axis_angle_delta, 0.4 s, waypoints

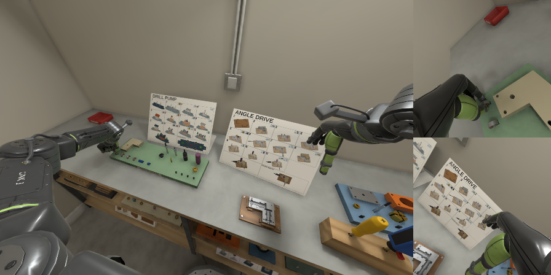R 457 -191 314, 0 0 -100, 100 0 0, 96, tips 15 -12 123, 21 106 124, 4 106 125, -13 107 122, -28 104 102. L 466 681 37, -1 1 -100, -5 -100 -1, 0, tips 15 -40 124, 17 -54 126, 6 -44 70, -9 -40 62, -21 -39 56. Base. Head 18 40. Camera 104 27 602, 73 23 -64, 30 -95 0

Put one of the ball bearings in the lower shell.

right position: 0.0 -0.1 0.0; rotation: 0.70 -0.68 -0.24 0.1
left position: 0.1 0.0 0.5; rotation: -0.95 -0.31 0.01 0.8; thumb: 0.1 -0.9 -0.3; index: 0.1 0.9 -0.3; middle: 0.0 0.0 -0.5; ring: 0.0 0.0 -0.5; little: 0.0 -0.1 -0.3
base: 0.0 0.0 0.0
